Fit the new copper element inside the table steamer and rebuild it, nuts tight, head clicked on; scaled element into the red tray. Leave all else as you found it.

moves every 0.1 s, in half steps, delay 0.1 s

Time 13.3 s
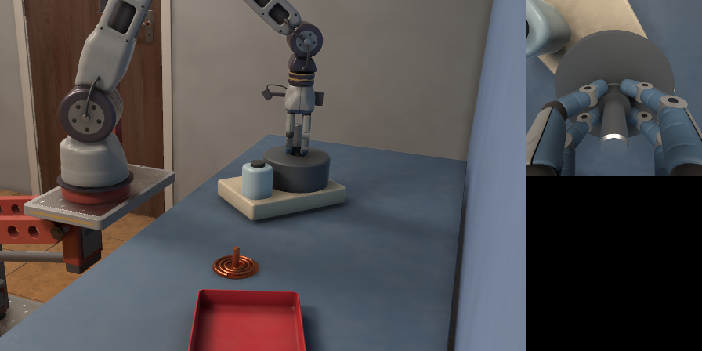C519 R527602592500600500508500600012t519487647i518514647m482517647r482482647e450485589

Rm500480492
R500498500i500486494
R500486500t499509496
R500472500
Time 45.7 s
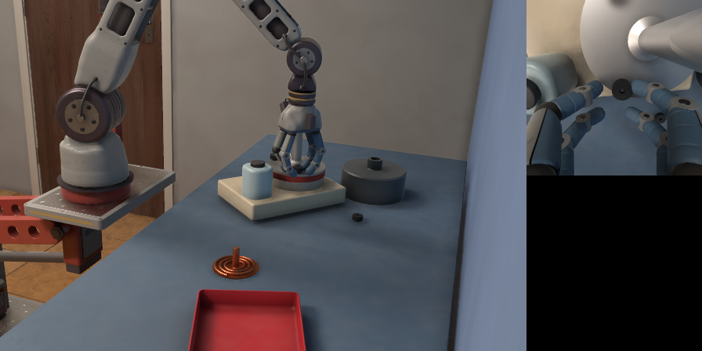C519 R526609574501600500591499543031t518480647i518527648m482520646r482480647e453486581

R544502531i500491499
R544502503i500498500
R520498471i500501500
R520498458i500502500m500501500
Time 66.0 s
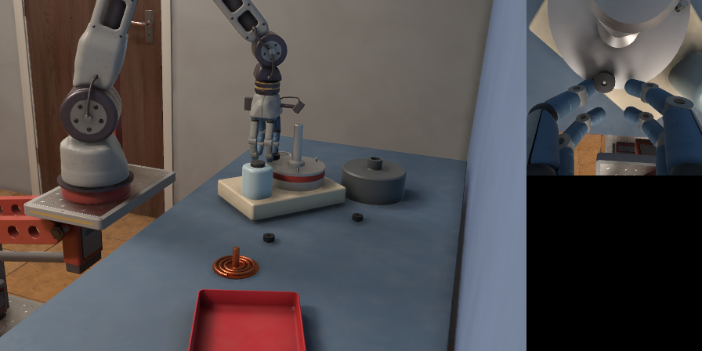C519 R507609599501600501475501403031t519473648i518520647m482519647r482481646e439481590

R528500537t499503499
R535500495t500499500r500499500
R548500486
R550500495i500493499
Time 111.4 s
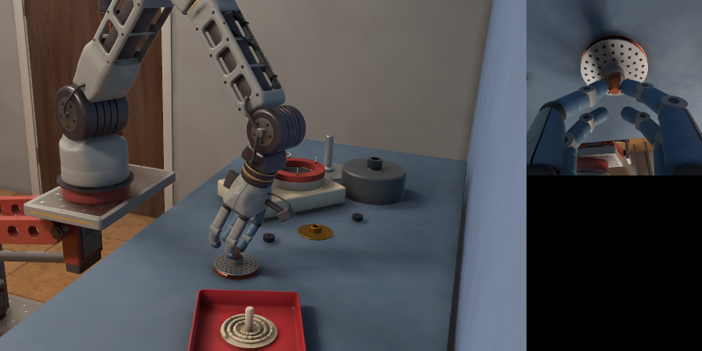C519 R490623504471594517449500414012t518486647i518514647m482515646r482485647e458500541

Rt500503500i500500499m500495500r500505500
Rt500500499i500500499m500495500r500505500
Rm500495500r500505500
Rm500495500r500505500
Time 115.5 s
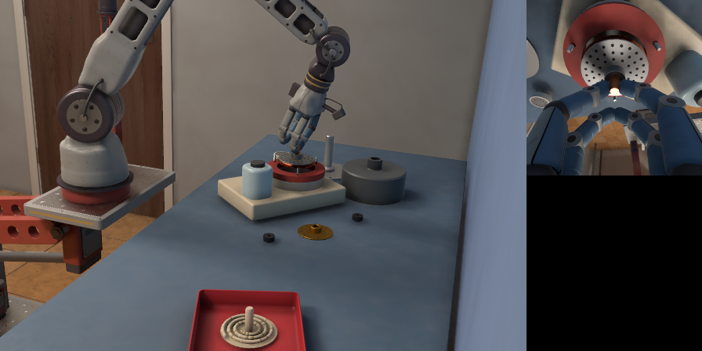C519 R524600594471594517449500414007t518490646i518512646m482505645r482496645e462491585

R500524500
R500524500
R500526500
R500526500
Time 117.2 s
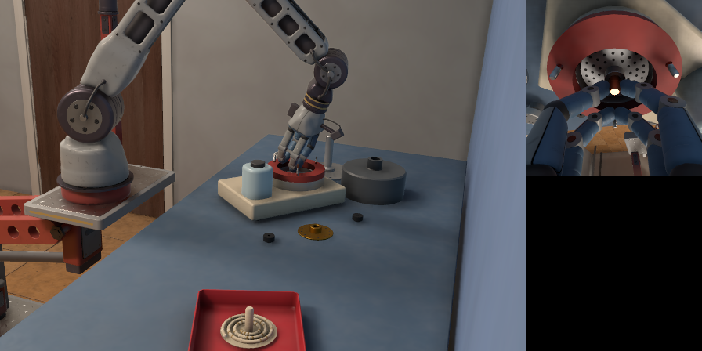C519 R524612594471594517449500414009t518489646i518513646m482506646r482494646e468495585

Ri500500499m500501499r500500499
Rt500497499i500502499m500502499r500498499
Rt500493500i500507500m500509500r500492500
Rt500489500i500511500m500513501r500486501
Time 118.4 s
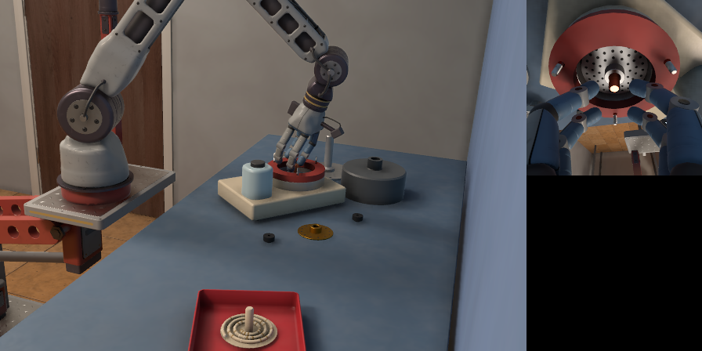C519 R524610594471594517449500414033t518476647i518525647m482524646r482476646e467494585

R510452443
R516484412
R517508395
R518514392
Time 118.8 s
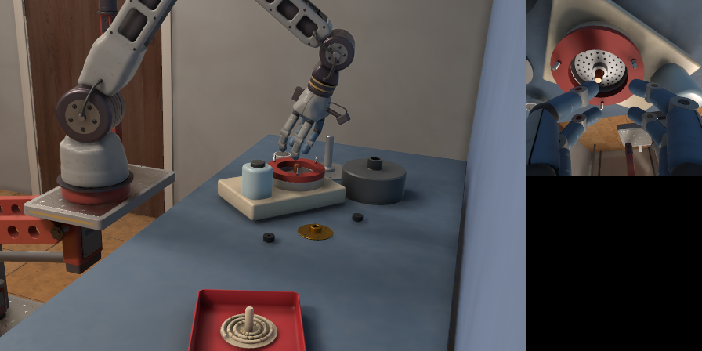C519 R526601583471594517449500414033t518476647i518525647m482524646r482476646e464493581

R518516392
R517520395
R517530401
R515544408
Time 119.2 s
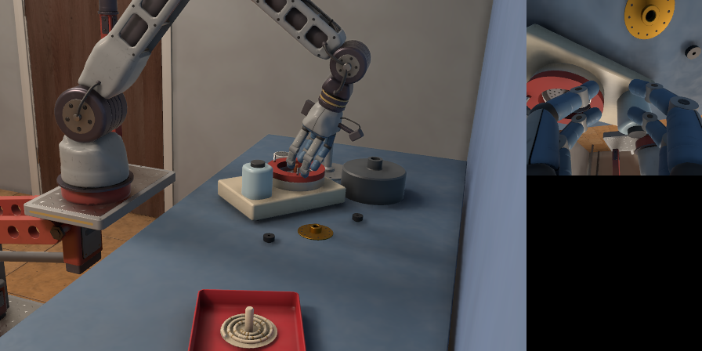C519 R529604562471594518449500414033t518476647i518525647m482524646r482476646e469497571

R513562430
R509574454
R505564478
R501542492
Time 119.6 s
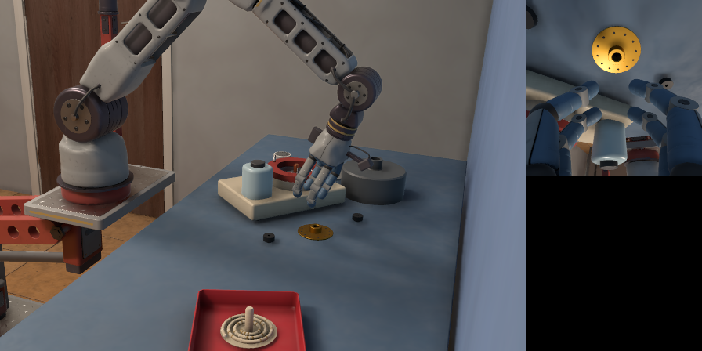C519 R532616547470594518449500414033t518476647i518525647m482524646r482476646e476505562

R499518498
R500508500
hold
hold
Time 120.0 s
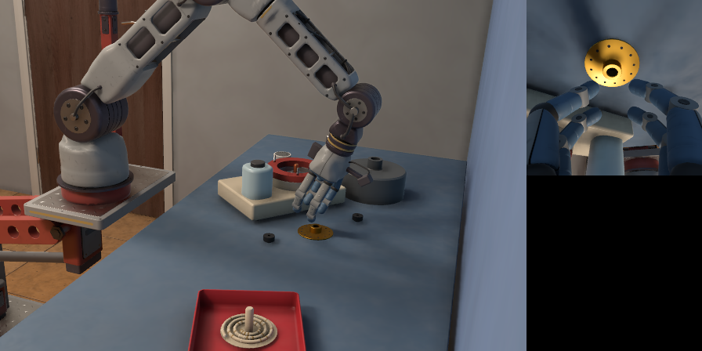C519 R532621545471594517449500414033t518476647i518525647m482524646r482476646e479507561

R500508503
R500518503
R500528503
R500532503
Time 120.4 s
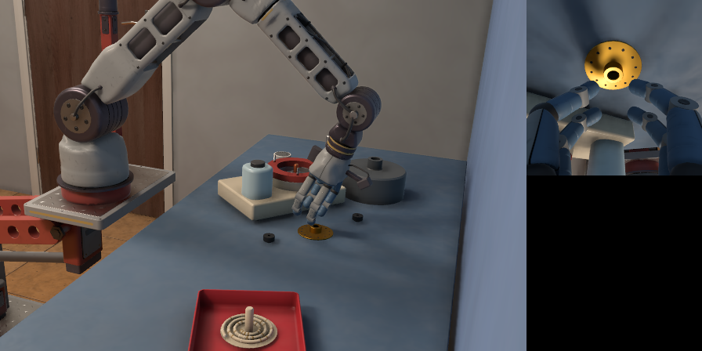C519 R532624546471594517449500414033t518476647i518525647m482524646r482476646e479508561

R500530503
R500524500
R500512500
hold
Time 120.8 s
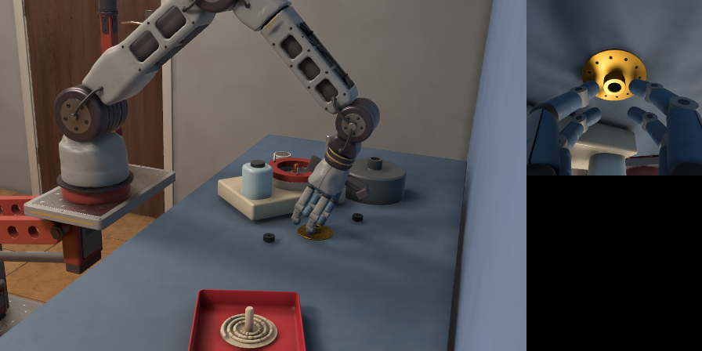C519 R532629546471594517449500414033t518476647i518525647m482524646r482476646e482510560

hold
Rt501500500
Rt501503500i500498500m500499501r500501501
Rt500506500i500495500m500496501r500504501
Ri500491500m500492500r500508500
Rt500506500i500495500m500494500r500506500
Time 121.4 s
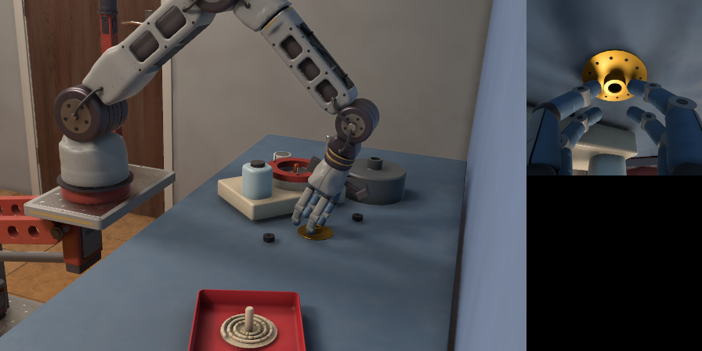C519 R532629546471594517449500414026t518479647i518522647m482522647r482478647e482510560

Rt500506500i500499500m500494500r500506500
R500502500t500503499i500496499m500497499r500502499
Rt500507497i500489497m500492497r500508497
Rt500510495i500482493m500487494r500513494
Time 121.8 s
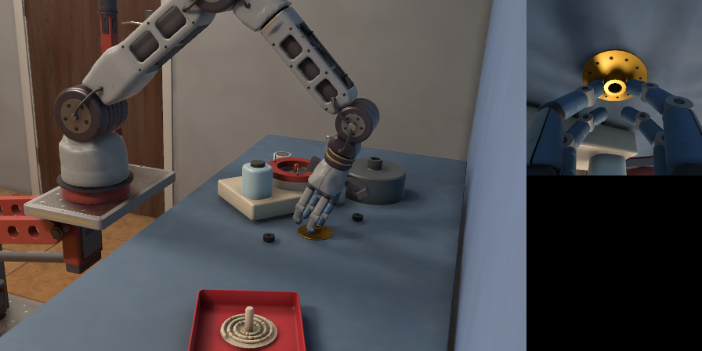C519 R532629546471594517449500414022t518482647i518520647m482515646r482484646e482510560

R500500500t500512495i500481493m500487494r500513494
R500490500t500510496i500485494m500494497r500506497
R500476500t500506498i500491497m500503501r500498501
R500448500t500505498i500493498m500504502r500496502
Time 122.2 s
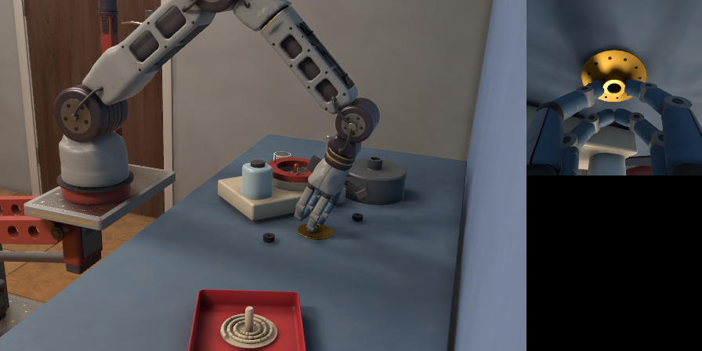C519 R532628546471594517449500414020t518483647i518518646m482506642r482493642e482510560

R501424504
R498406520t500507498i500491497m500500501r500499501
R495400538t500508497i500489496m500498499r500502499
R489412566t500509497i500487495m500496498r500504498
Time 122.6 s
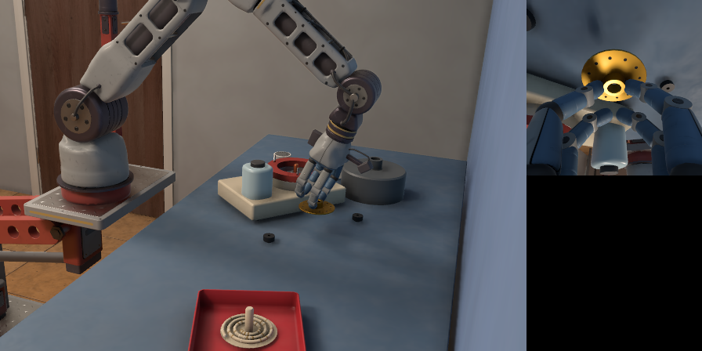C519 R532613549471594517449500414021t518482647i518519647m482509644r482490644e476504563

R486432587t500510496i500485494m500495497r500505497
R481458603t500511496i500484494m500495498r500505498
R479474610t500512495i500483494m500495498r500505498
R480484615
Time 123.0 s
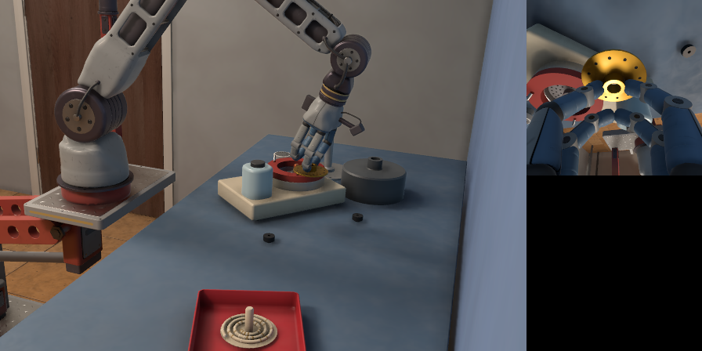C519 R529600567471594517449500414020t518482647i518518646m482506642r482493642e467495573

R482488613
R483504605
R484522588
R489532556
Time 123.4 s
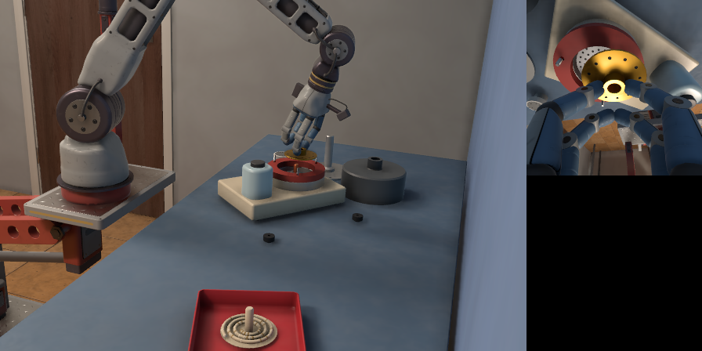C519 R525600589471594517449499414020t518483646i518518646m482506642r482493642e463492582

R496532524
R499522506
hold
hold
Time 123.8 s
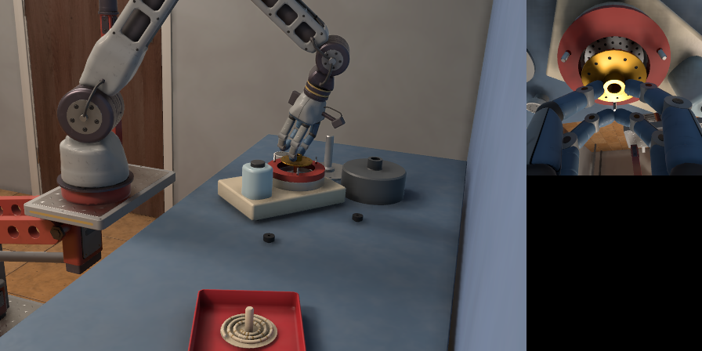C519 R524605594470594517449500414020t518483646i518518646m482506642r482493642e465493585

hold
R500508497
R500516497
R500524497
R499524498
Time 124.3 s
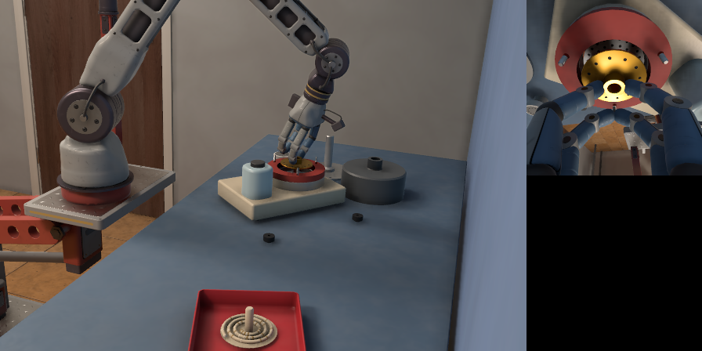C519 R524607594471594517449500414020t518483646i518518646m482506642r482493642e465493585

R500524500
R500522500
hold
R500504500
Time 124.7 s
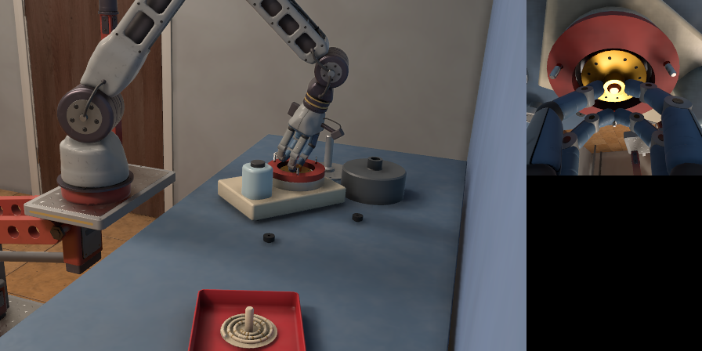C519 R524612594470594517449500414019t518483646i518518646m482506642r482493642e468495585

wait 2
Rt500506498i500491497m500498499r500502499
Rt501500500i500499500m500499500r500501500
Rt500499500i500501500m500501500r500499500
hold
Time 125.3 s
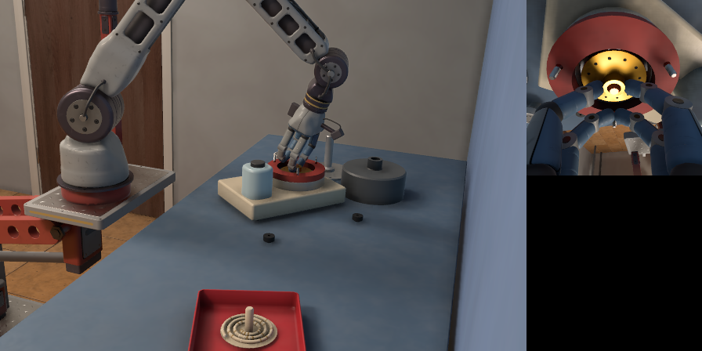C519 R524612594471594517449500414021t518482646i518519646m482507643r482493643e468495585

Rt500499500i500501500m500501500r500499500
Rt500499500i500501500m500502500r500498500
Rt500495500i500505500m500506500r500494500
Rt500492500i500508500m500512502r500488502
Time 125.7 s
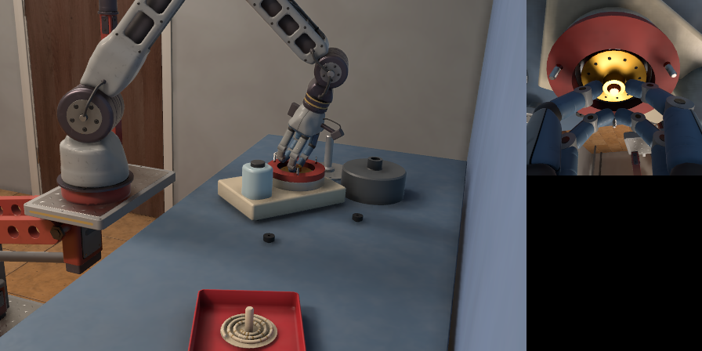C519 R524612594471594517449500414023t518481646i518520646m482508643r482491643e468495585

Rt500492500i500509500m500513503r500488503
Rt500493500i500507501m500510503r500490503
R500496500i500505501m500506502r500494502
R500484500t500499500i500502500
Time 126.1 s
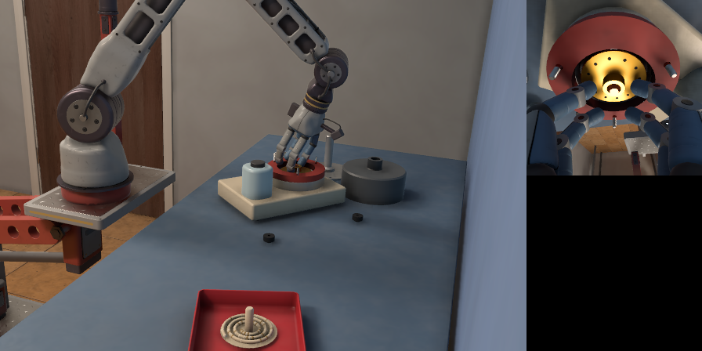C519 R524612594471594517449500414039t518472646i518527646m482521646r482478646e468495585

R505466509499500498500t500508499i500489498m500491498r500509498
R512448527497500497500t500519495i500473491m500476491r500524491
R523452551496500493500t500499501i500501501m500503501r500497501
R535470575493500488500t500496502i500507503
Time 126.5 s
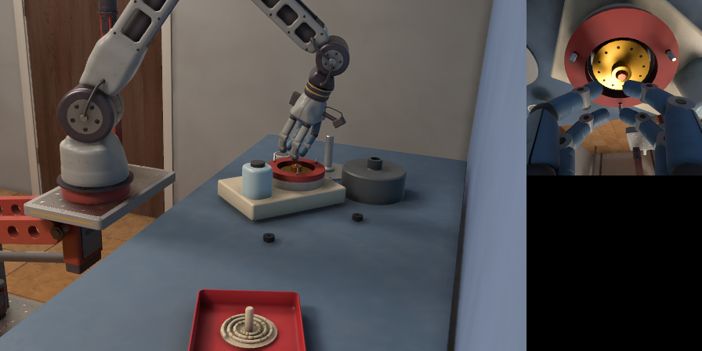C519 R526604597472595516449500414013t518483644i518512642m482509642r482491642e465493586

R545486593490500485500
R547492598492500484500
R547494596492500484500
R546492597492500484500
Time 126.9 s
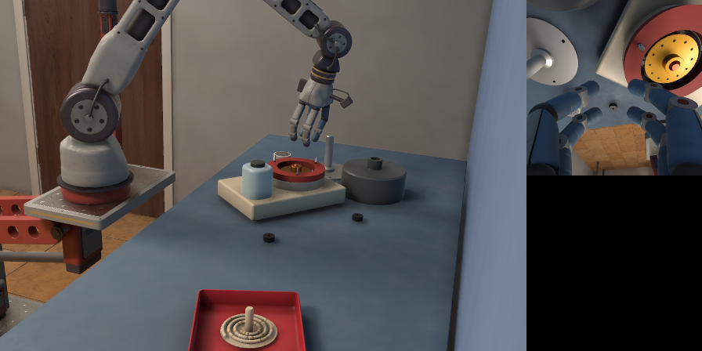C519 R535601615482598510449500414032t518476647i518524647m482524647r482476647e465493595

R547492598492500484500
R546492597492500484500
R545498593492500484500
R541506585493500485500
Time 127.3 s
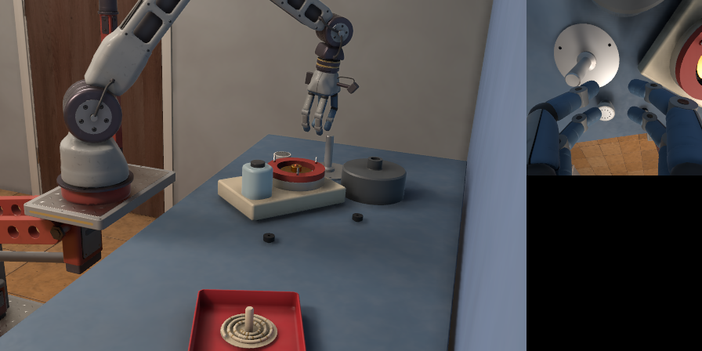C519 R545600635493600504449500414032t518476647i518524647m482524647r482476647e467496605

R532514564494500489500
R518522534
R506522511500500497500
hold
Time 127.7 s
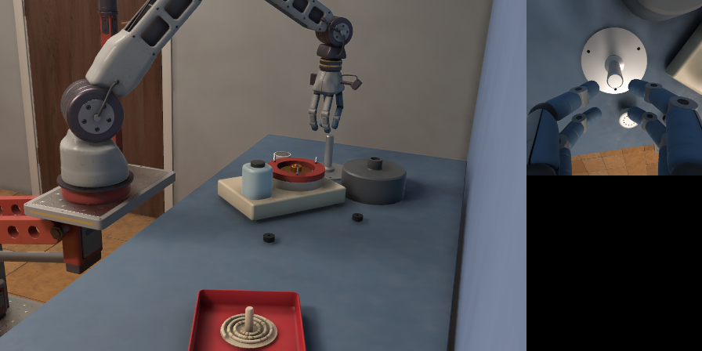C519 R551603646499600500449499414032t518476647i518524647m482524647r482476647e471501613

hold
hold
R499514498500498500500
R500532497499494498500
R500556497
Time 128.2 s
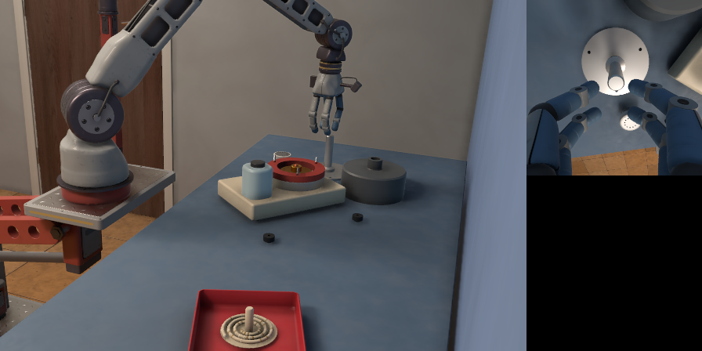C519 R551604646500600501449500414032t518476647i518524647m482524647r482476647e471502613

R499570498
R500574500
R500566500
R500550500500500500500
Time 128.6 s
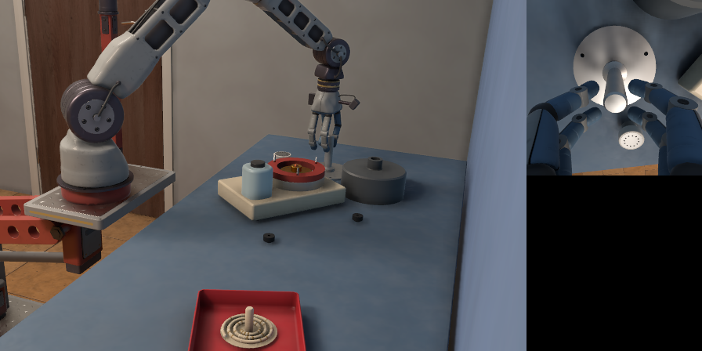C519 R551617645500600500451500413032t518476647i518524647m482524647r482476647e476506615

R499532498
R500516500
hold
hold
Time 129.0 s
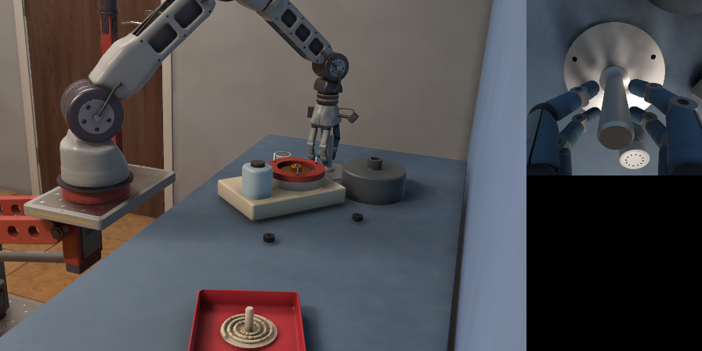C519 R551625645500600500451500413032t518476647i518524647m482524647r482476647e478509616

hold
Rt500504500i500496500m500496500r500504500
Rt500507500i500493500m500493500r500507500
Rt500510500i500490500m500490500r500510500
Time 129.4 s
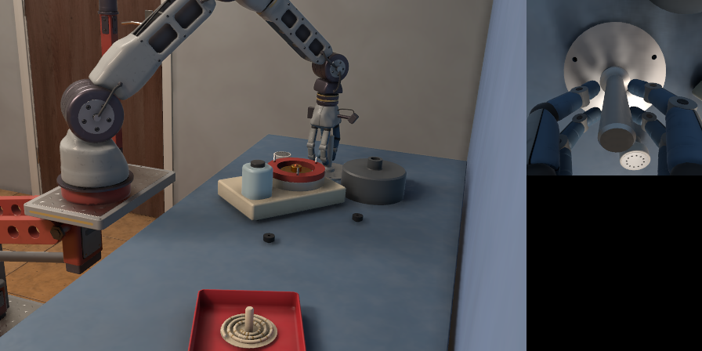C519 R551625646500600500451500413028t518478647i518522647m482522647r482477647e478509616

Rt500503500i500498500m500498500r500505500
Rt500504498i500491497m500492497r500508497
R500500500t500512494i500479490m500482491r500517491
Rt500520490i500469484m500472485r500527485
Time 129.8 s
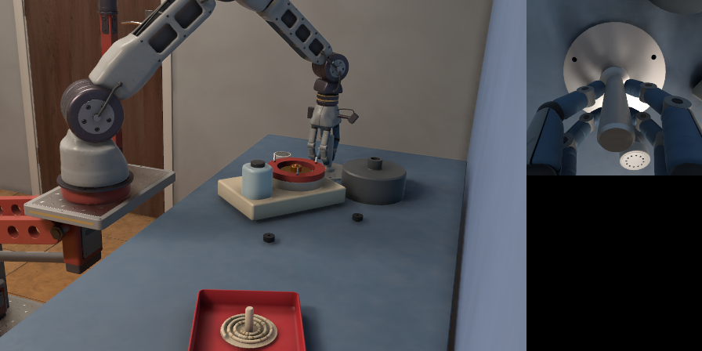C519 R551625645500600500451500413018t518484646i518518647m482514645r482487645e478509616

Rt500520490i500470484
R500492500t500522490i500469484m500481490r500519491
R500484500r500518491
R500468500
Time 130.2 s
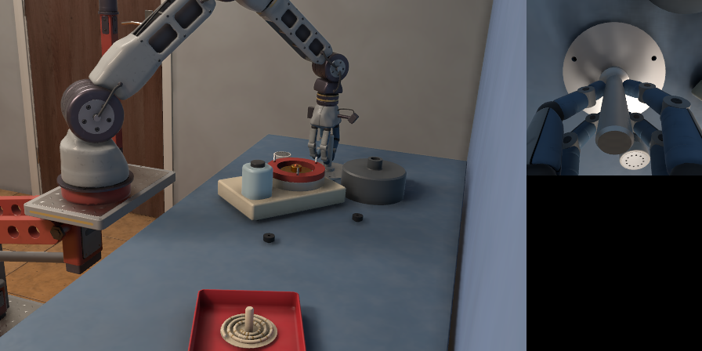C519 R551624645500600500451500413015t518485645i518516646m482505642r482495642e478509616

R499452498r500518490
R494430489
R488412476
R477408457
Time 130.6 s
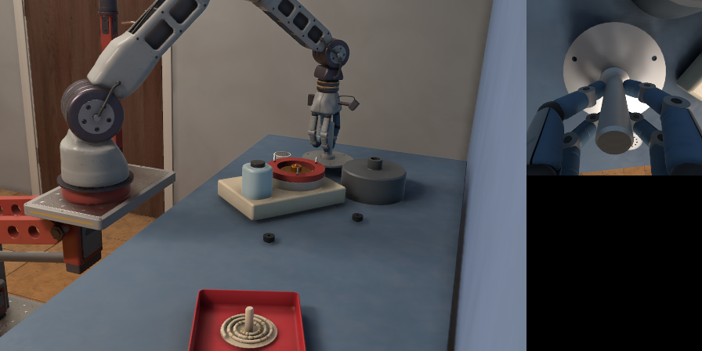C519 R550614644500600500451500413015t518485646i518516646m482505642r482495642e475505614

R466418437
R457436419500502500500
R452454407
R450466404
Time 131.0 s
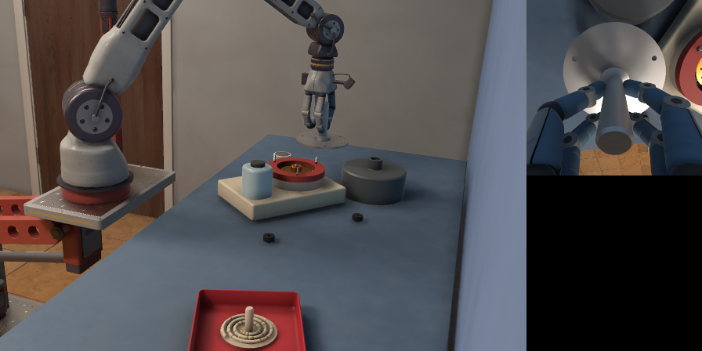C519 R543598630501600500451501413015t518485646i518516646m482505642r482495642e464494606

R449472403498502501500
R449474403
R449474400498502501500
R451484406
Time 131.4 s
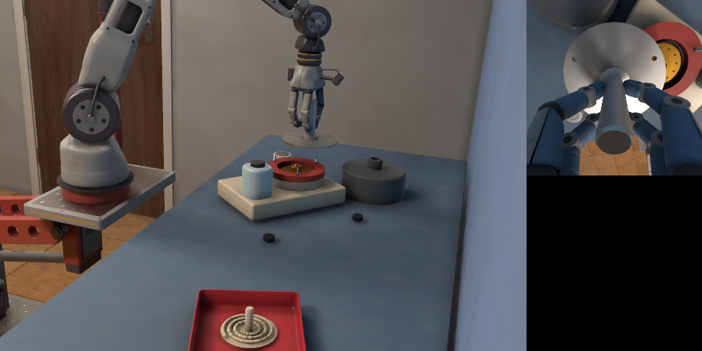C519 R532593610500600500450500414015t518485646i518516646m482505642r482495642e452486596

R454502416500502500500
R468520439
R482528466
R495524488498500501500
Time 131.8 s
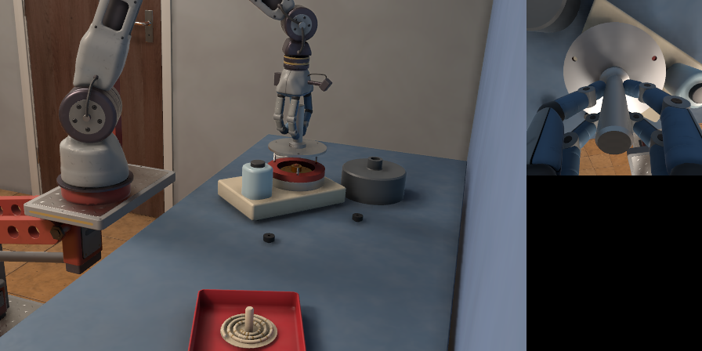C519 R524594595501600501449501414015t518485646i518516646m482505642r482495642e443482589

R499512498
hold
hold
hold
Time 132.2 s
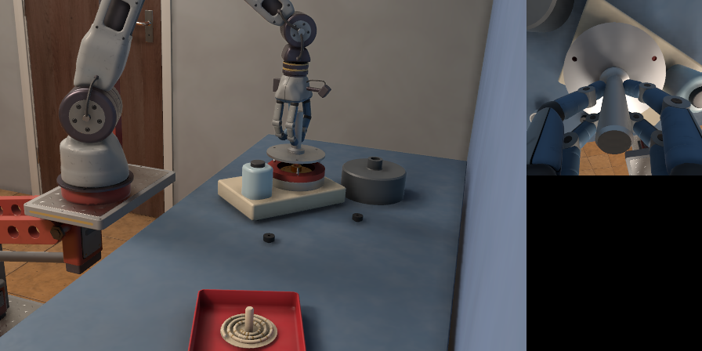C519 R524597594500600500449500414015t518485646i518516646m482505642r482495642e444483589

R501506502
R503512500500498500500
R503518500
R502516499500498500500
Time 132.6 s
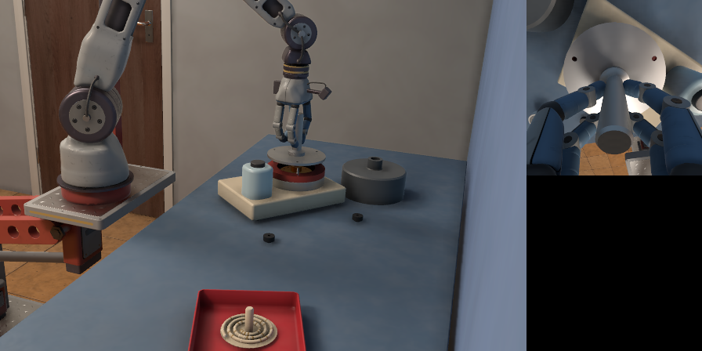C519 R524598594500600500449500414015t518485646i518516646m482505642r482495642e445483589

R500516500
R500512500
hold
hold
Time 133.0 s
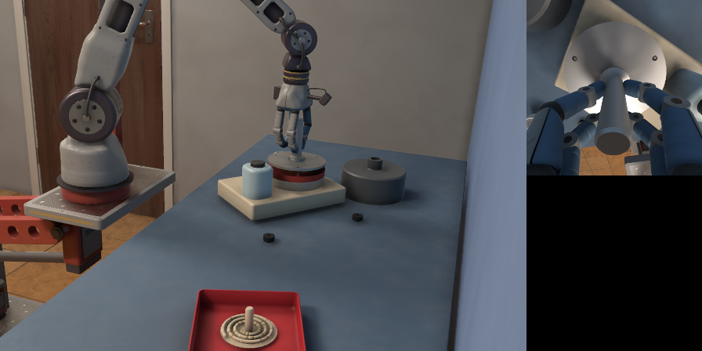C519 R524602594500600500450500413015t518485646i518516646m482505642r482495642e447484589

hold
R500506500
R500512500
R500514500
R500512500
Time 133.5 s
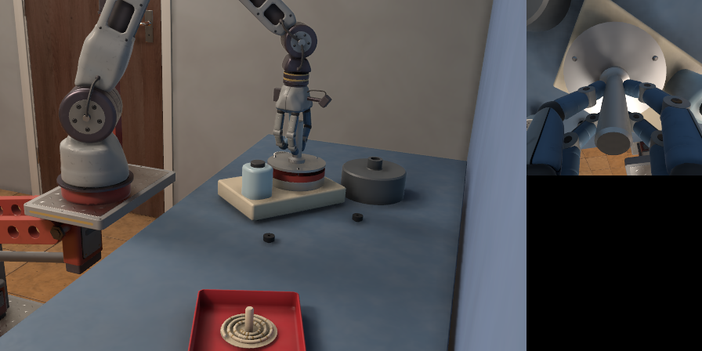C519 R524603594500600500450500413015t518485646i518516646m482505642r482495642e448484589

R500508500
hold
hold
Rt500516493i500476490m500485493r500514493
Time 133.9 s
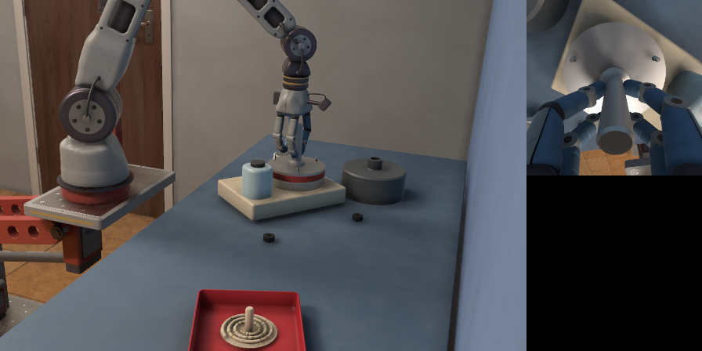C519 R524604594500600500450500413017t518485646i518518646m482506643r482494642e449485589

Rt500506498i500491497m500495498r500505498
Rt500499500i500500501m500500499r500499500
Ri500501500m500500499
Rt500499500m500500499
Ri500500499m500501500r500500499
R500502500t500497500i500502499m500502500r500498500
Rt500493500i500506500m500510502r500490502
Rt500493500i500507500m500512503r500487503
Rt500496500i500504500m500512503r500488503
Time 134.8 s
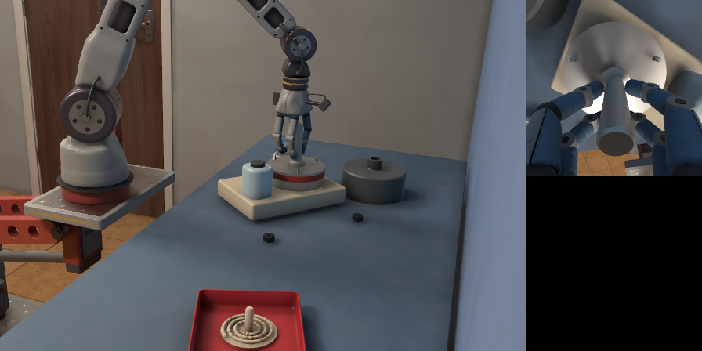C519 R524605594500600500450500413025t518480646i518521646m482510643r482490643e449485589

Ri500501500m500508502r500492502
Ri500499500m500505501r500495501
R500498500m500503501r500497501
R500488500
